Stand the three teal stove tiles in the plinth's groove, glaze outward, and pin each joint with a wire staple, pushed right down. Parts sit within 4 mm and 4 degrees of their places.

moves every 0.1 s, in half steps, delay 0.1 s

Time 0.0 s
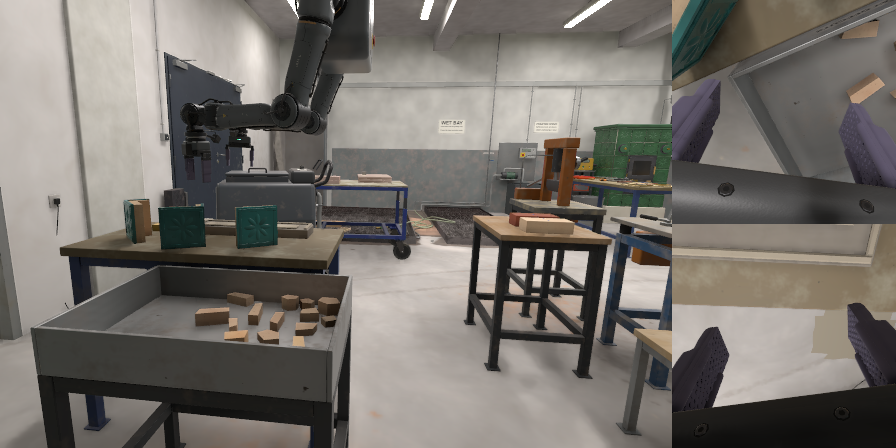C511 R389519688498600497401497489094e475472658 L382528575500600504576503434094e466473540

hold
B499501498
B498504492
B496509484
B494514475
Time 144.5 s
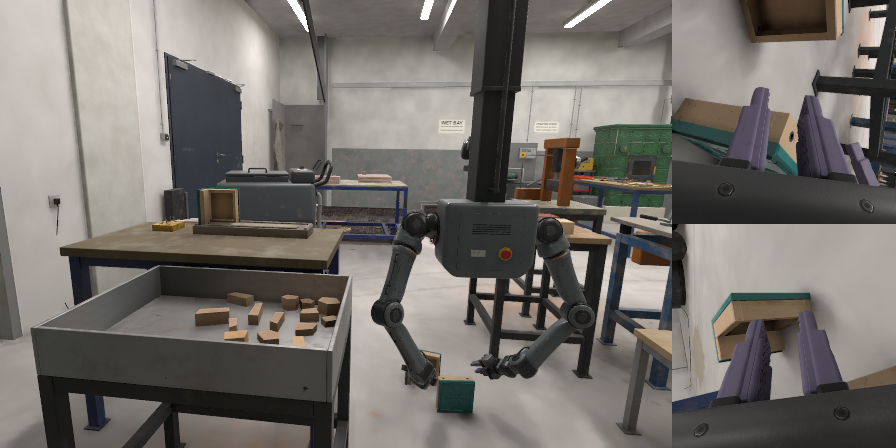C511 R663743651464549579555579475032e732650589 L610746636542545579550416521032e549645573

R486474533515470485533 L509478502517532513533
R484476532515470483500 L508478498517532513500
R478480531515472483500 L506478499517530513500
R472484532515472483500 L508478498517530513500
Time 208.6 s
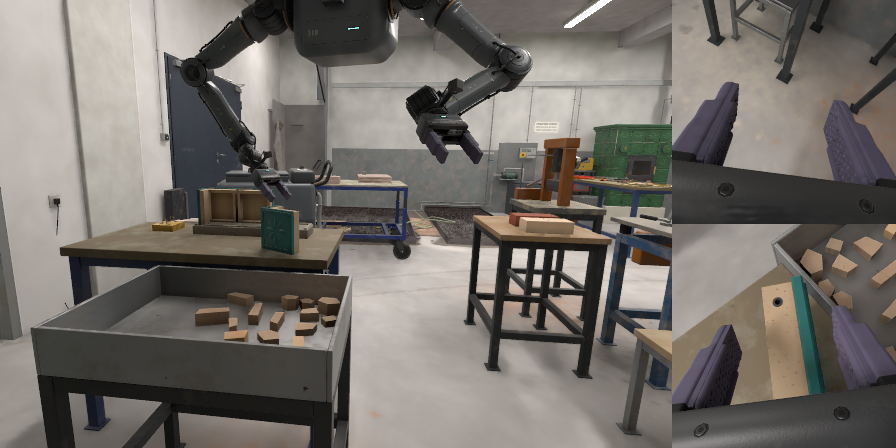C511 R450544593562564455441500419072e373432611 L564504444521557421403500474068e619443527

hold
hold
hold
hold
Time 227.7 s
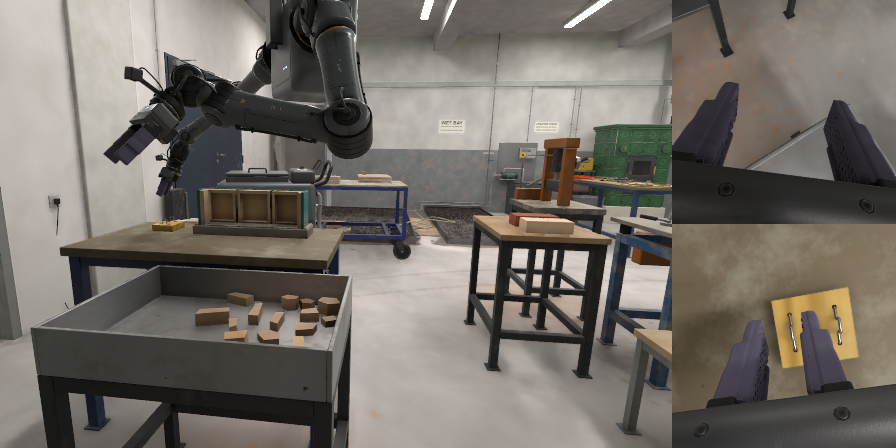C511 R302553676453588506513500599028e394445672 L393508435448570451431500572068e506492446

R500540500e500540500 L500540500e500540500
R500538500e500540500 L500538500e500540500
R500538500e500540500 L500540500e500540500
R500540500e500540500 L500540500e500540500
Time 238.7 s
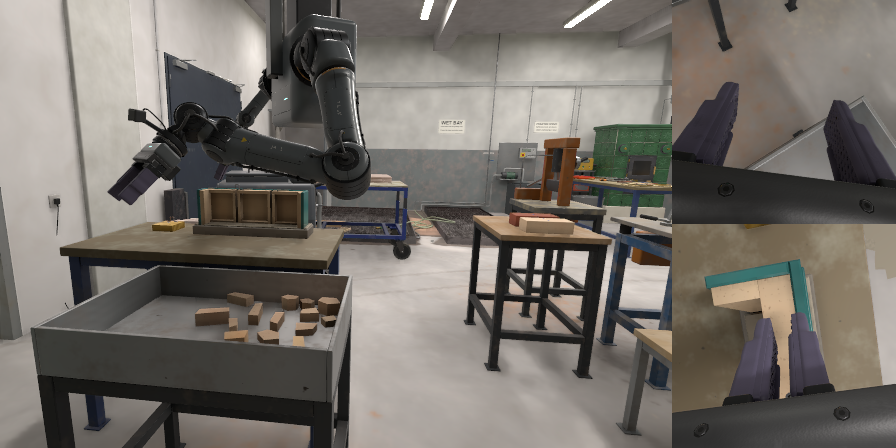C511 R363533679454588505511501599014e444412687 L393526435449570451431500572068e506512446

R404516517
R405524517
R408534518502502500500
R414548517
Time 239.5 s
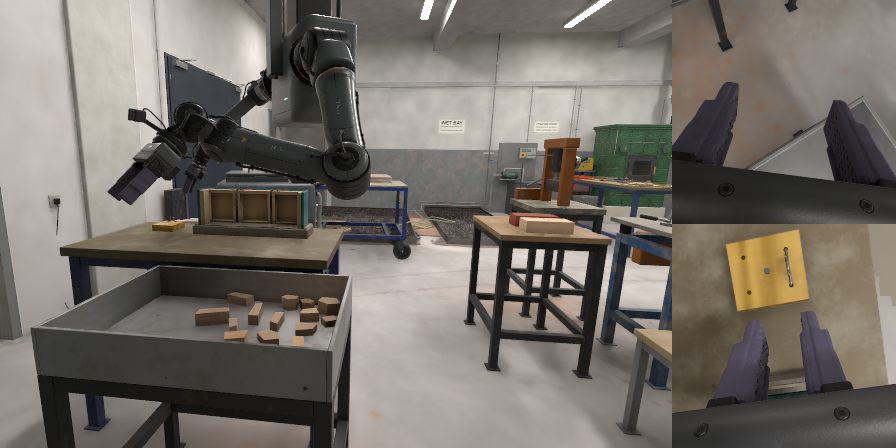C511 R326549687454589505512500599028e415437687 L393526435449570451431500572068e506512446

R429568514
R435562513
R441556512
R455544509
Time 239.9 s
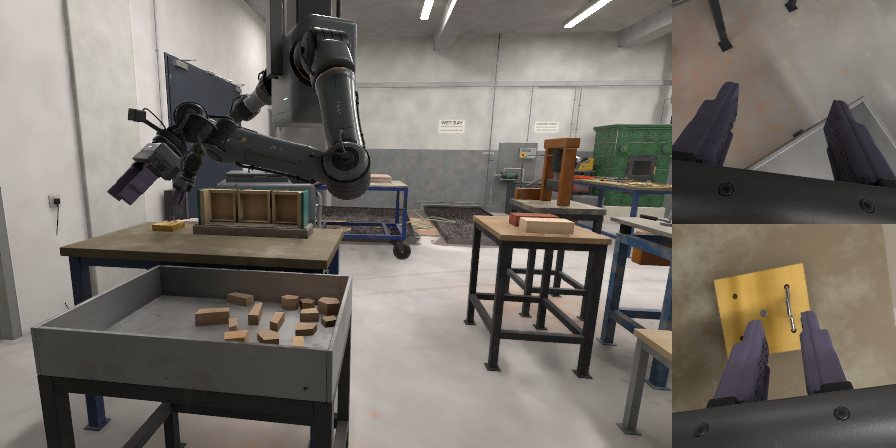C511 R311564690454588505512501599028e402454680 L393526435449570451431500572068e506512446

R469530506
R485514507
hold
hold
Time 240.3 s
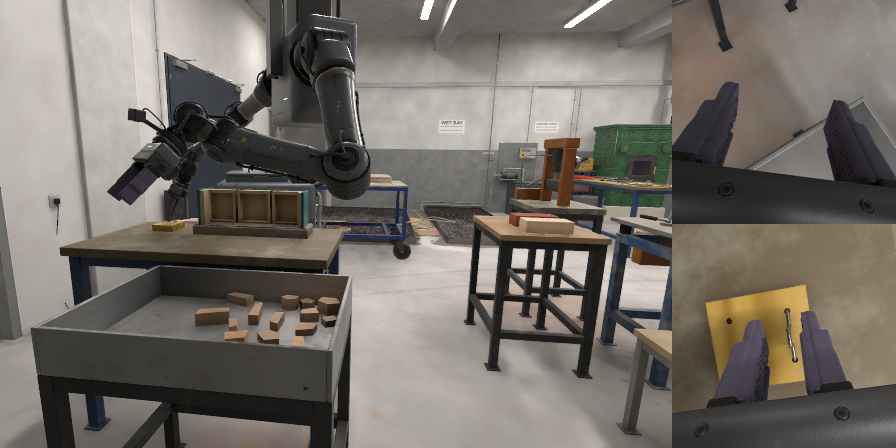C511 R304571691453588505512501599028e395464673 L393526435449570451431500572068e506512446

R500500500
R500502500
R498514500
R498528500
R498536500
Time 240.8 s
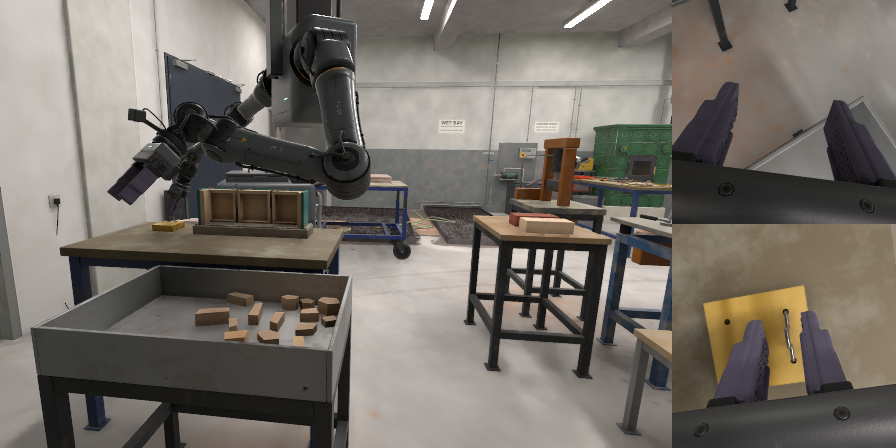C511 R304572691453588505512500599028e395465673 L393526435448570451431500572068e506512446

R500538500
R500534500
R498528500
R498516500
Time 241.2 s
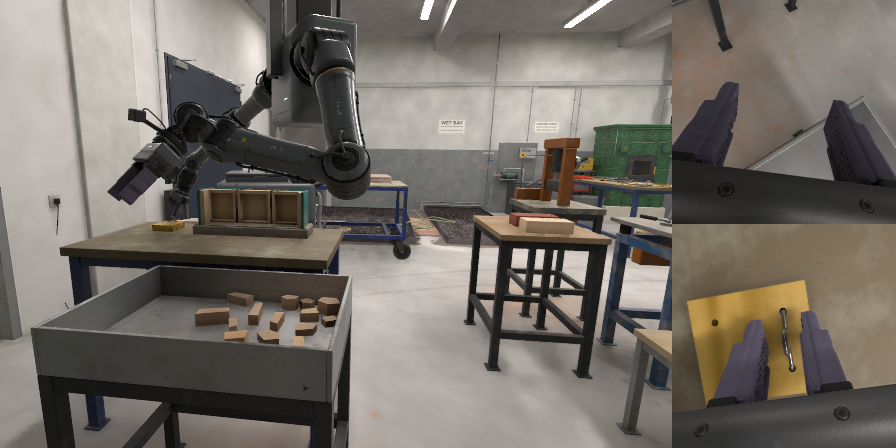C511 R303580691453588505512500599028e392471668 L393526435449570451431500572068e506512446

R500504500
hold
R500500500500500500472
R500500500
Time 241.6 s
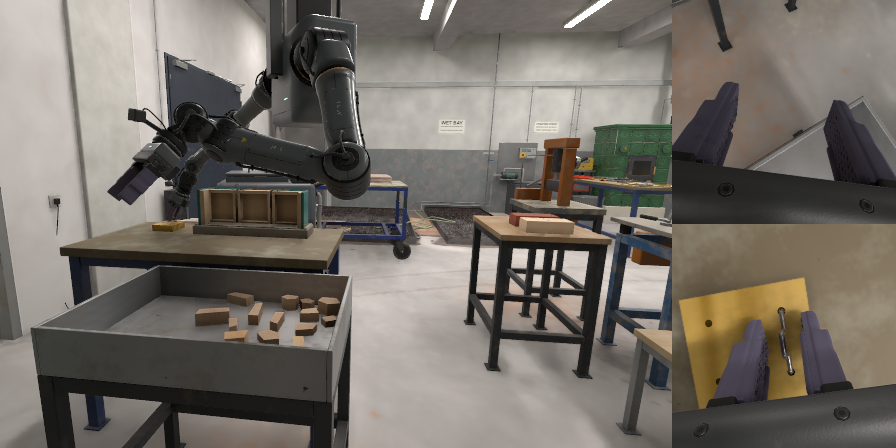C511 R303582692453588505512500599028e392473667 L393526435448570451431500572068e506512446

hold
hold
hold
hold
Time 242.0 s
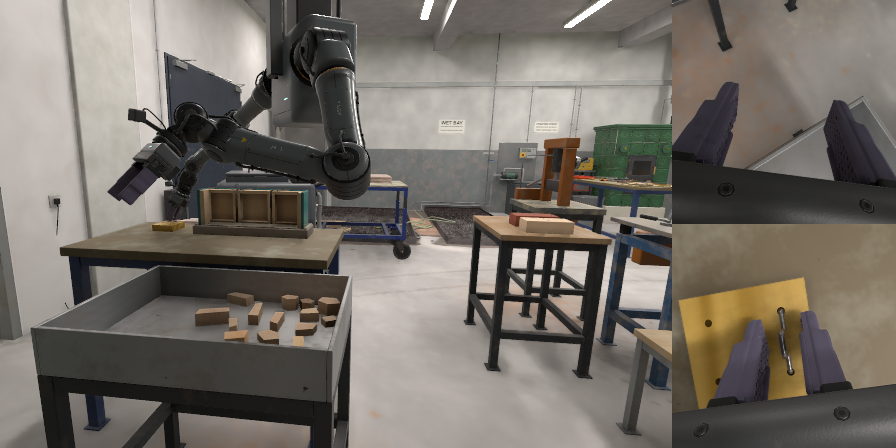C511 R303582692453588505512500599028e392473666 L393526435448570451431500572068e506512446

hold
hold
R500498500
R498486500
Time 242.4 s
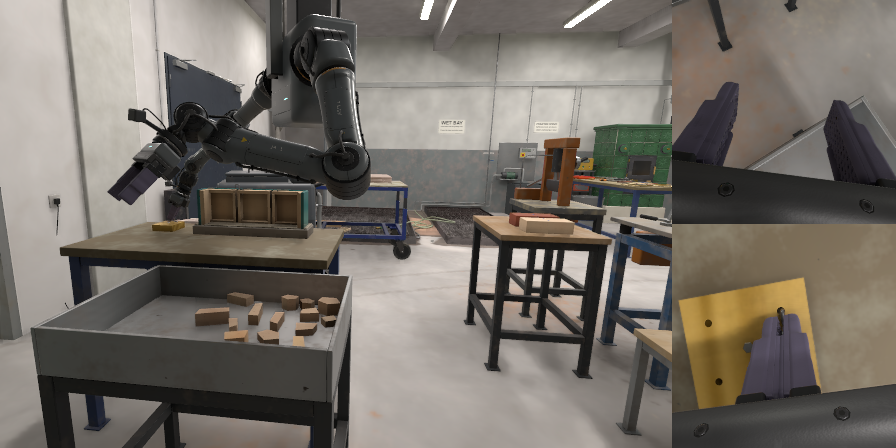C511 R303582692453588505512500599003e392473667 L393526435448570451431500572068e506512446

R498472500
R500464502
R500460500
R500448500
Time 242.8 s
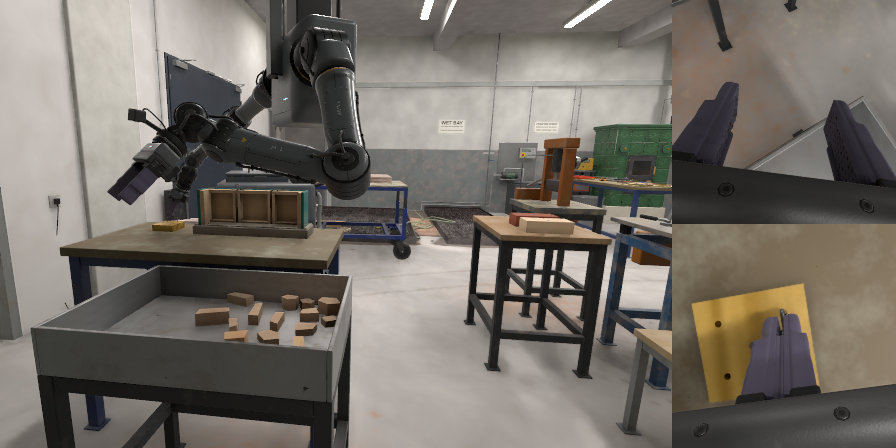C511 R303577692453588506512500599003e393469670 L393526435448570451431500572068e506512446

R500432500
R500414500
R500400500
R500394500
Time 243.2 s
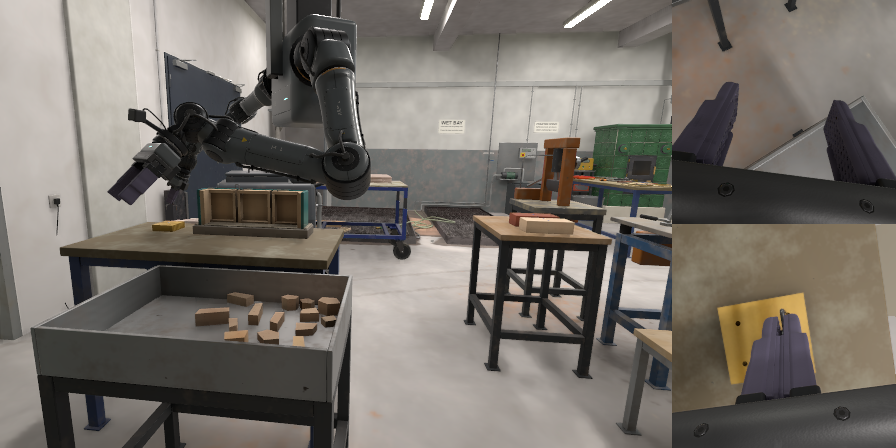C511 R303562692453588506512500599003e397458676 L393526435448570451431500572068e506512447

R500396500
R500402500
R500412500
R500432500
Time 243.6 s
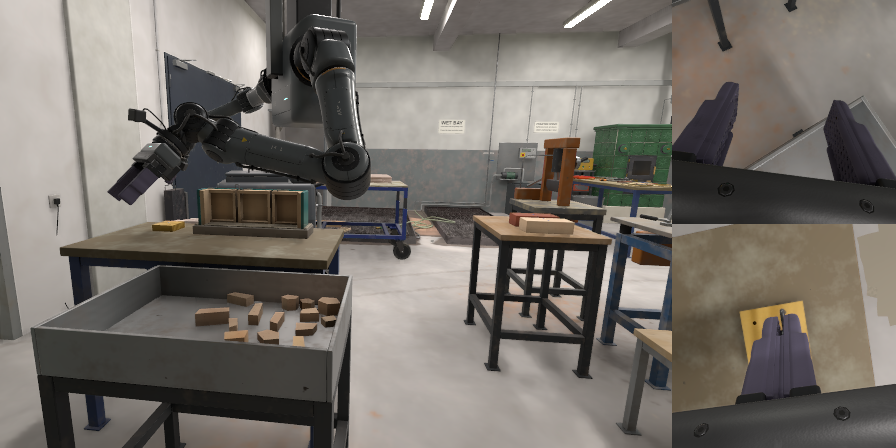C511 R303537692453588506512500599003e404447682 L393526435448570451431500572068e506512447

R498452498
R498476498
R500494500
hold
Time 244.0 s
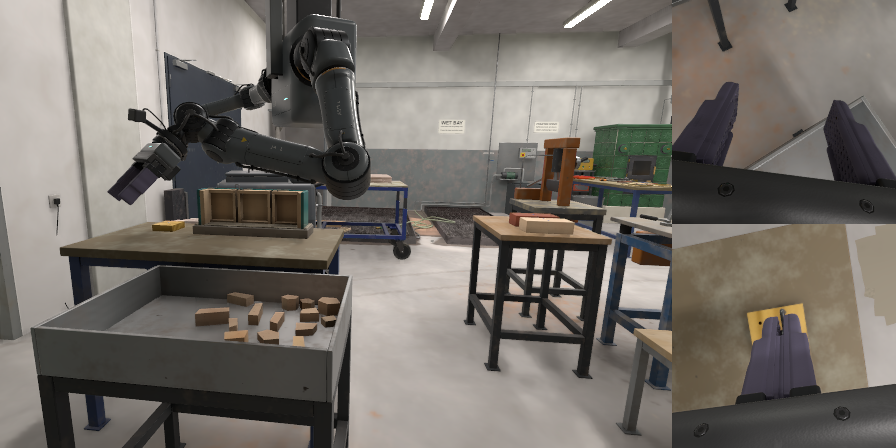C511 R303528692453588505512500599003e406443684 L393526435448570451431500572068e506512446

hold
B497503498
B491510492
B483520483
B475530474
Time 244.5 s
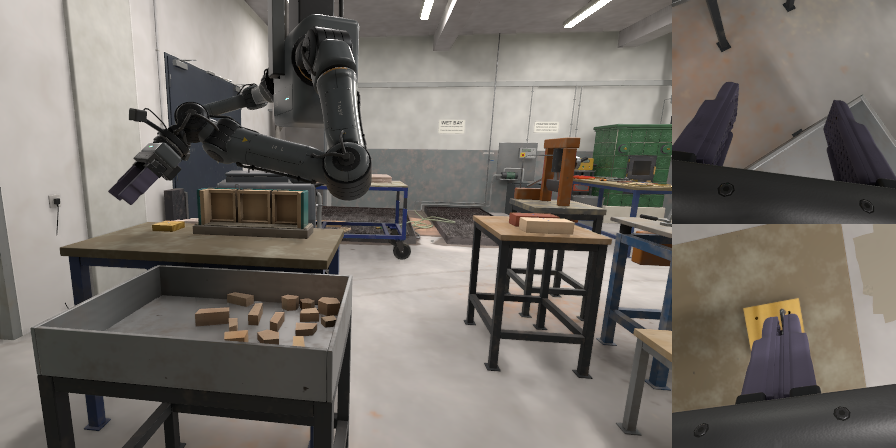C511 R306528693453588506513500599003e410444683 L394526435448570452432500573068e507512445

B469539468
B465544463
B462547461
B462548460
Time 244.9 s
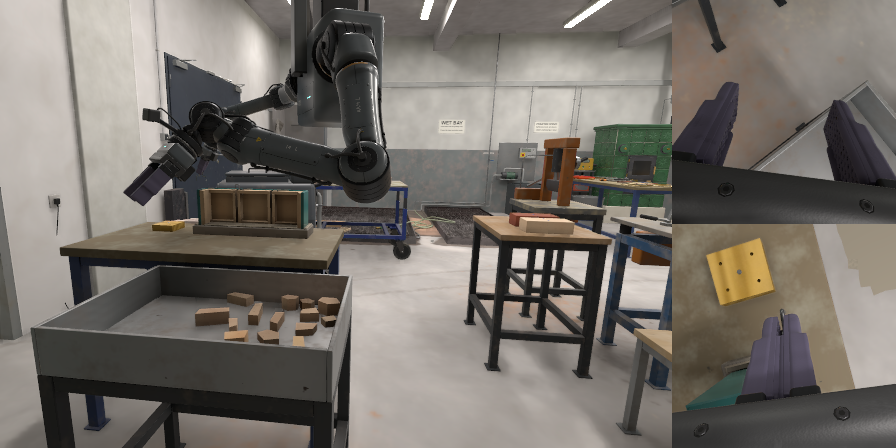C511 R343528699454588511523500597003e440443679 L402526433443570457440500580068e515511433

B464546462
B468540466
B474533472
B481524480
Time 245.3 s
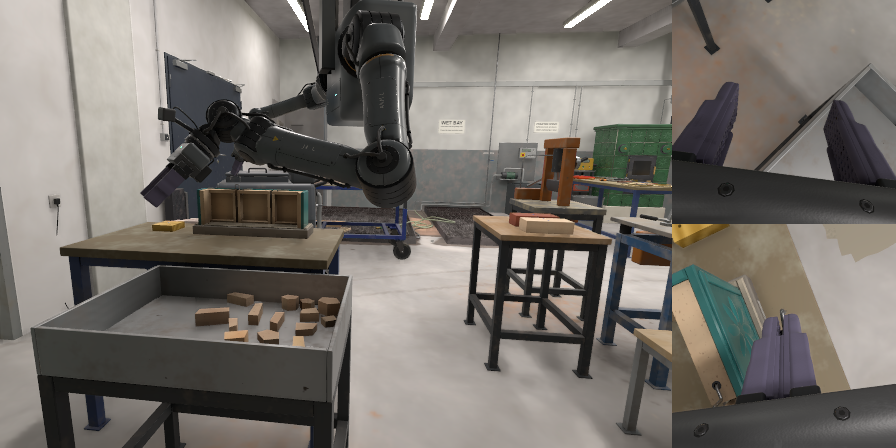C511 R382529700456588516534500594003e477443670 L411526430439570464449500586068e522511417

B489514488
hold
hold
hold
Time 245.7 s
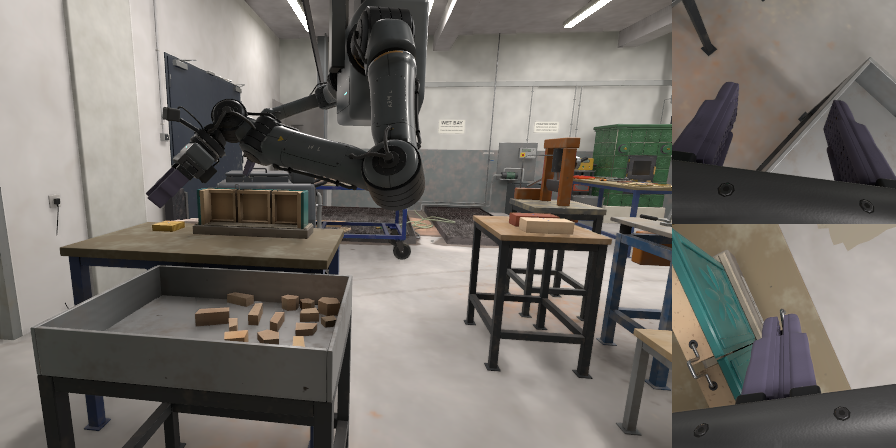C511 R392529700456588517537500593003e490443666 L413526429438570466452500588068e525512411

hold
hold
hold
hold
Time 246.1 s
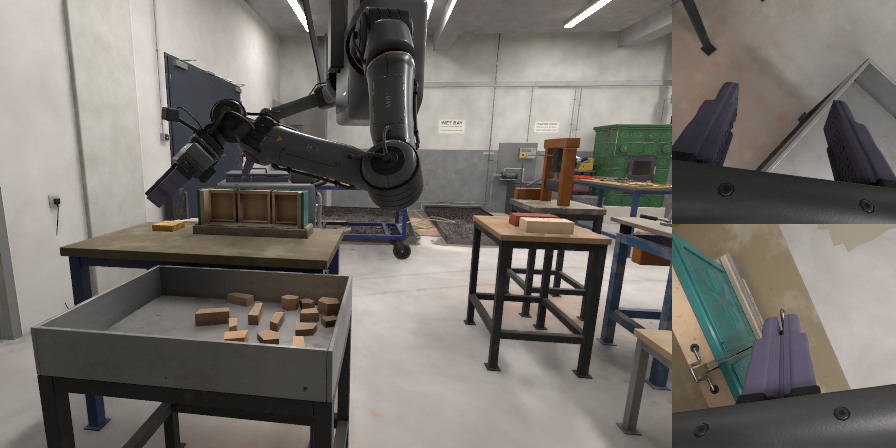C511 R391528700456588517537500593003e489443666 L412526429438570466452500588068e524512411

R516500487500496500500
R535500469500492500500
R554500454500490500500
R564500444500488500500
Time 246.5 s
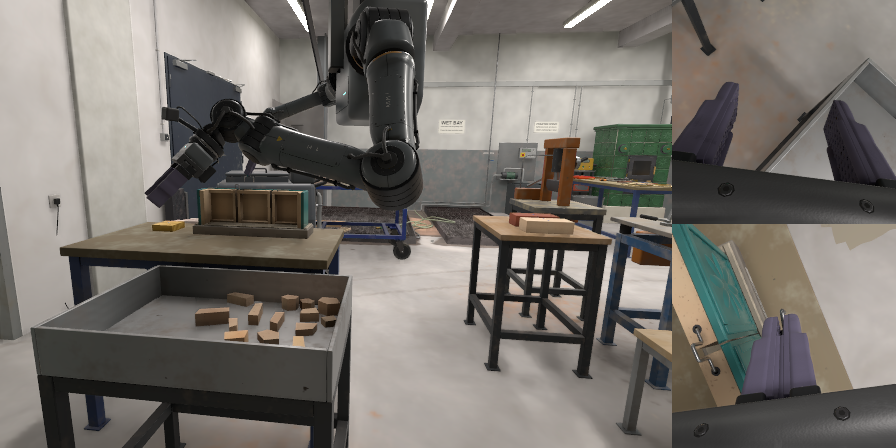C511 R397528696456588516533500594003e493441667 L412526429438570466452500588068e524512411

R571502439500486498500
R573500436498484498500
R575500436498484500500
R573502438500486500500e558466493
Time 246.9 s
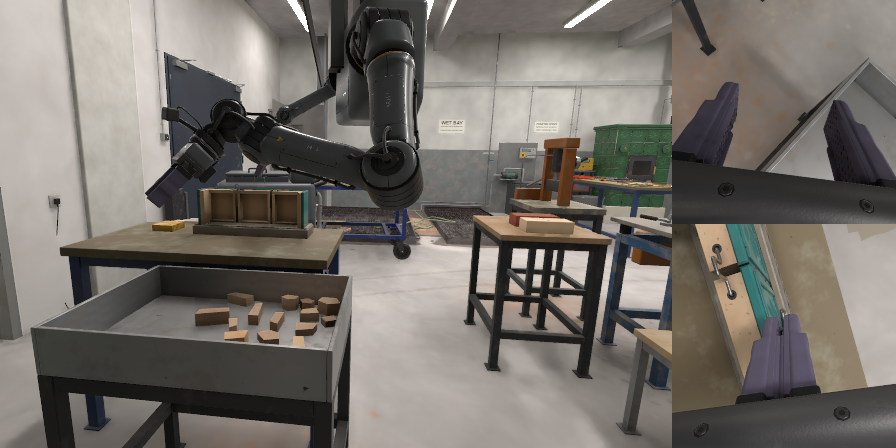C511 R412528682455588511523500597003e506430667 L412526429438570466452500588068e525512411

R562502445500488498500e543472491
R548504456500490498500e531476492
R531510471500492500500
R517518484
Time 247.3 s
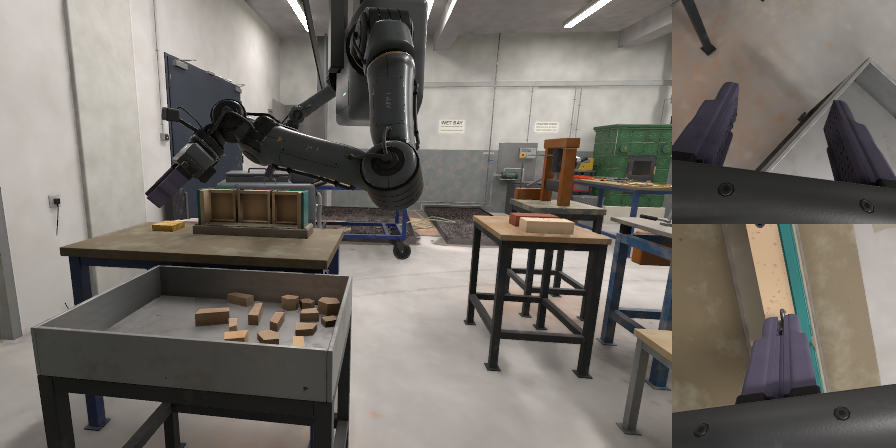C511 R425529671454589507515499599003e517423665 L413526429438570466452500588068e525512411

R509524494
R504524497
R500516500
hold
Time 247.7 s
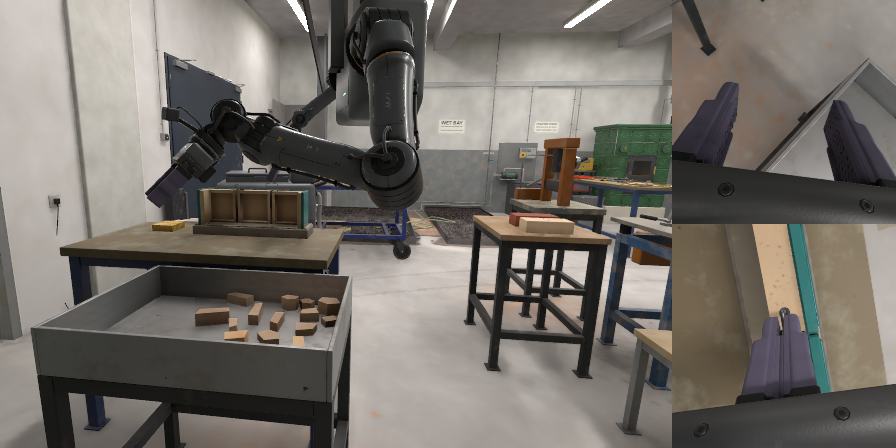C511 R426534669454589507514500599003e516423665 L413526429438570466452500588068e524512411

hold
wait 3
R498498500
hold
hold
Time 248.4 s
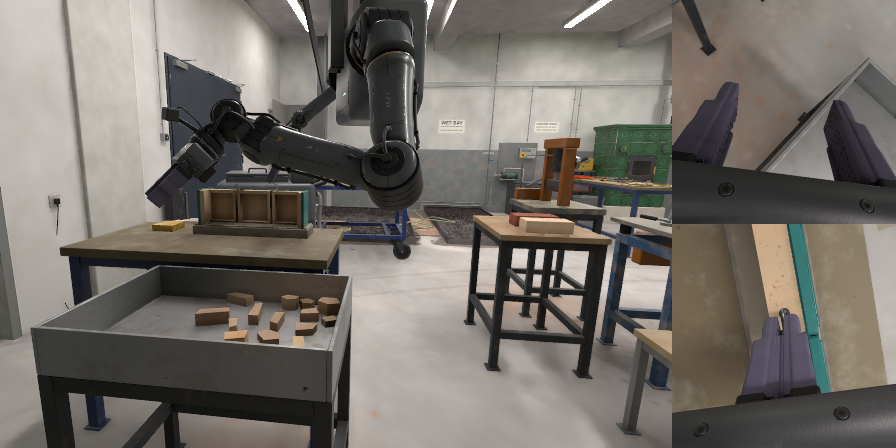C511 R426534669454589507514499599003e516424665 L413526429438570466452500588068e524512411

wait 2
R502502500498498498500
hold
R500502500500500500500
R500514500
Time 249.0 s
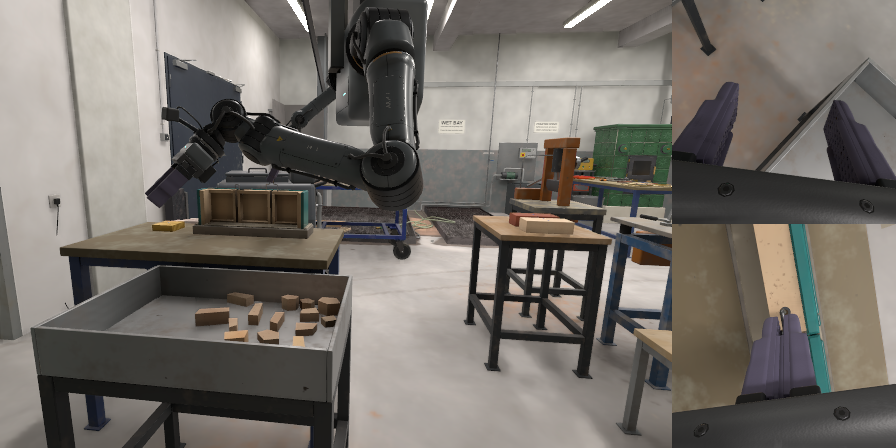C511 R426534669455589506513500599003e516424665 L413526429438570466452500588068e524512411

R500526500
R500528500
R500524500
R500524500
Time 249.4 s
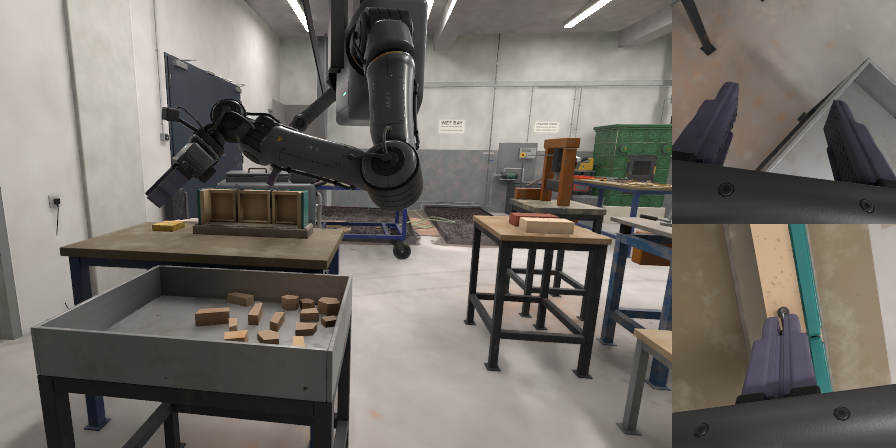C511 R426538669454589506513500599003e514425666 L413526429438570466452500588068e524512411

R500520500
R500520500
R500520500
R500518500
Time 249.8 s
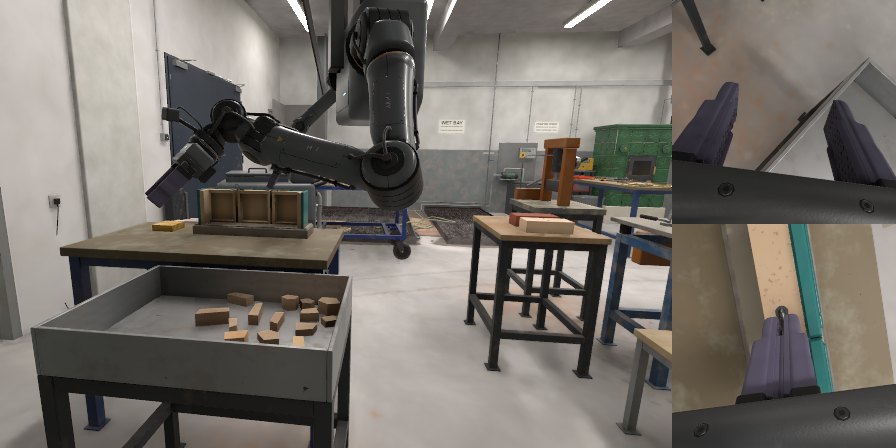C511 R426541669454588506513500599003e512427666 L413526429438570466452500588068e525512411

hold
hold
R502510500
R502502500
R500498500
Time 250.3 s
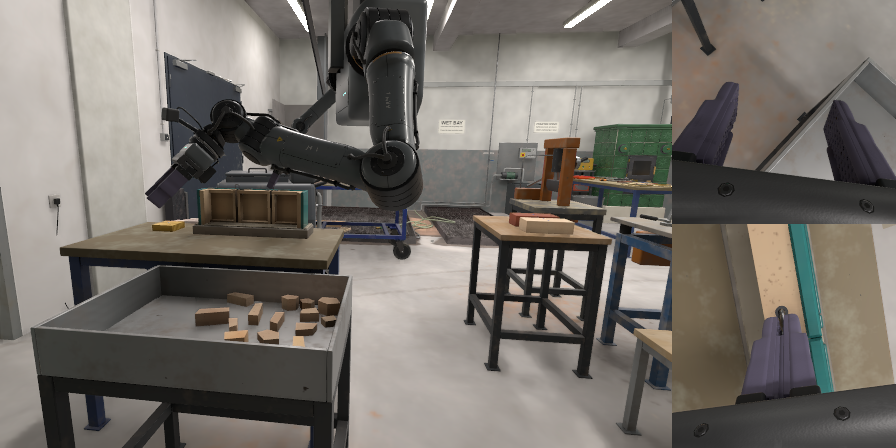C511 R426541669454588506513500599003e512426666 L412526429438570466452500588068e525512411

R500496500
hold
hold
R500500500
R500502502500500500511
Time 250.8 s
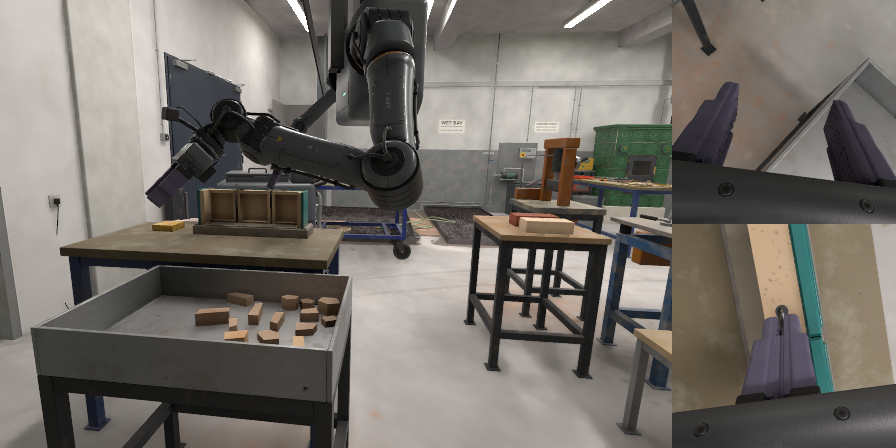C511 R426541669454589506513500599003e512426666 L413526429438570466452500588068e524512411

R500502502
hold
hold
hold
hold
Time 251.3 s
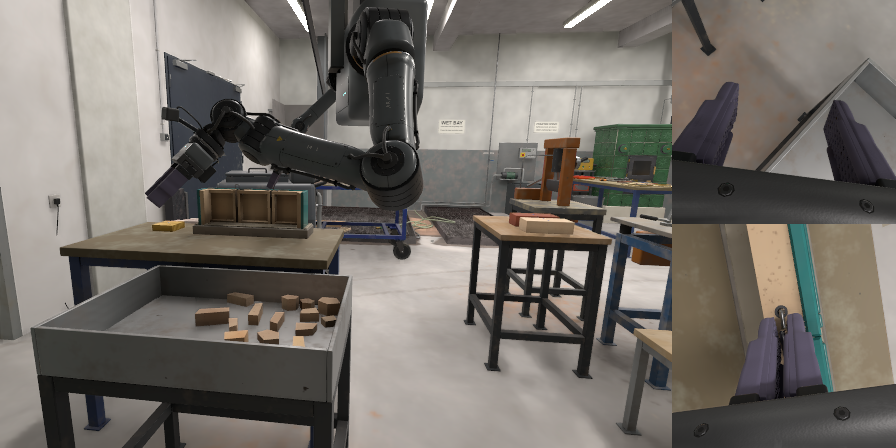C511 R426541670455589506513500599014e512426666 L412526429438570466452500588068e524512411

R500498498
R500478498
R502456500e525484495
R516438499e543472489
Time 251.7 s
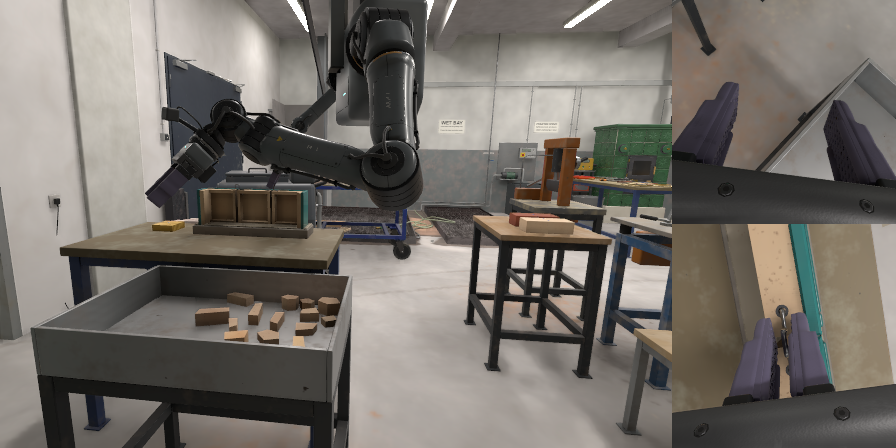C511 R426539669454589506513500599014e513426666 L413526429438570466452500588068e524512411

R534430495500500500540
R550438494500500500540
R558452493500500500540
R550466494500500500540
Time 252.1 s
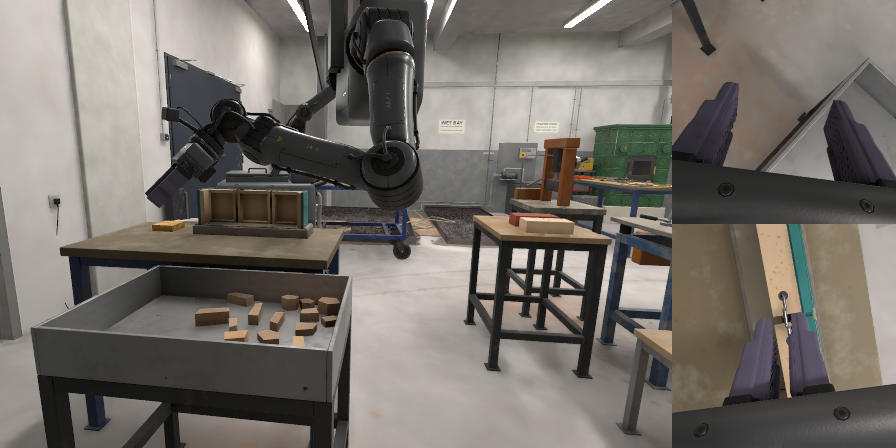C511 R431527669454589506514500599014e524417662 L412526429438570466452500588068e525512411

R536478495500500500540
R518488496500500500535
R506496499
hold
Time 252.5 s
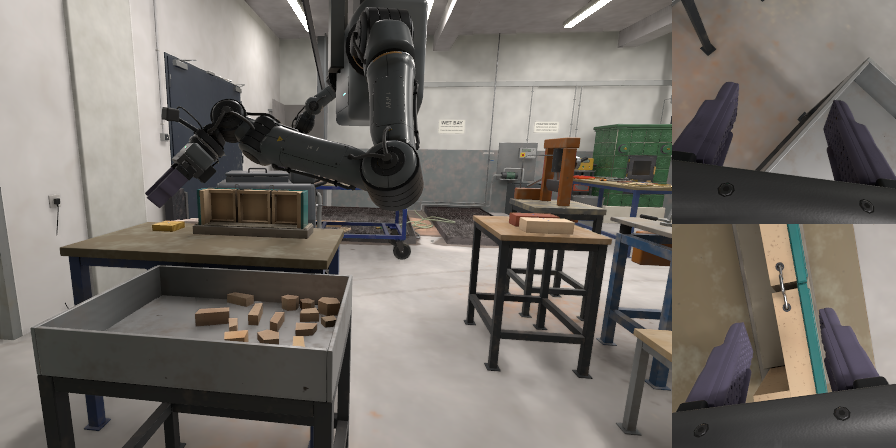C511 R441520667454589507514499599054e532411658 L413526429438570466452500588068e525512411

hold
hold
hold
hold
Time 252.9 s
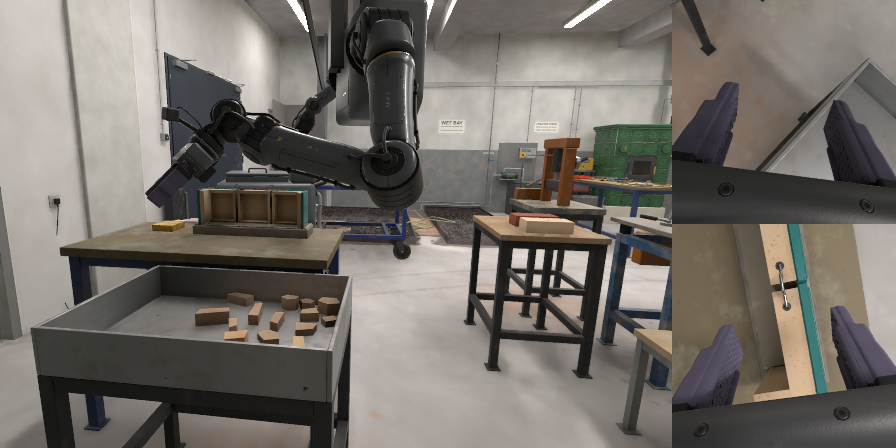C511 R441520667454589507514500599070e532411658 L413526429438570466452500588068e525512411

hold
hold
hold
hold
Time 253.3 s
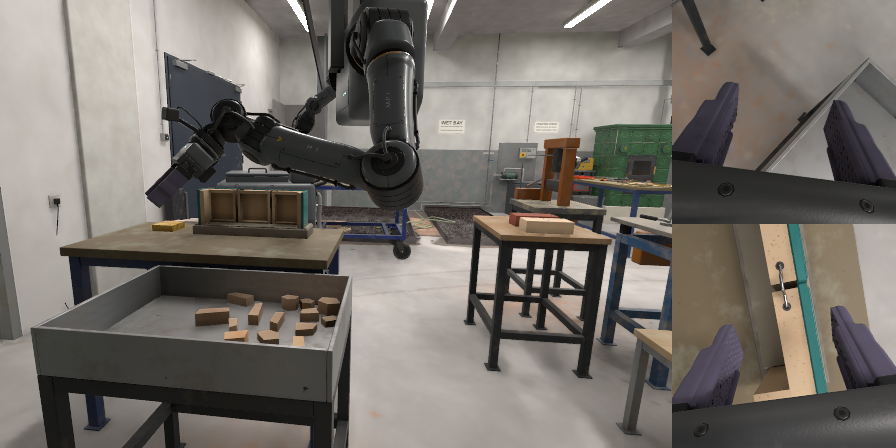C511 R441520667454589507514500599070e532411658 L413526429438570466452500588068e524512411

hold
hold
hold
hold
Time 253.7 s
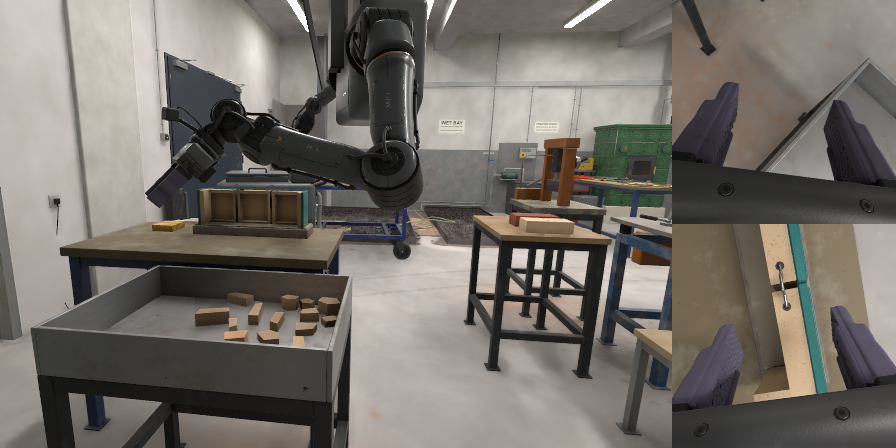C511 R441520667454589507514500599070e532411658 L413526429438570466452500588068e524512411

done
